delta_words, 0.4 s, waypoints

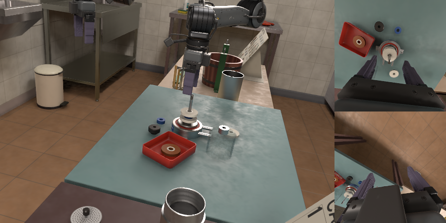R -269 252 1080, 0 100 0, -55 0 83, 94. L 113 331 903, 0 100 0, 28 0 96, 72. Camera 492, 5 43 90, 99 -12 0

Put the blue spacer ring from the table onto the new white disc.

R left 1 tipaway 0 L left 62 down 49 away 32 tipaway 0 close 24
